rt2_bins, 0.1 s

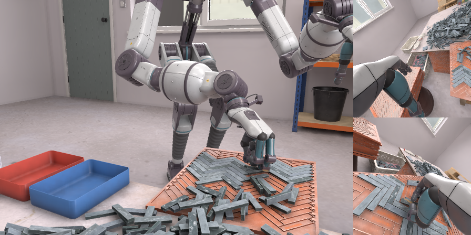R 823 -130 27, 14 -5 -99, 99 3 14, 2, tips 24 41 134, 27 70 136, 9 56 79. L 807 195 247, 0 0 -100, -100 0 0, 119, tips 21 14 152, 30 -130 154, 6 -130 154. Camera 1502 -566 357, -93 29 -23, 29 96 0

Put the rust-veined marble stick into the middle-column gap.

0 129 128 127 128 128 128 255 128 128 128 128 128 128 128 128 128 128 128 128 128 128 128 0 128 128 128 128 128 128 128 128 128
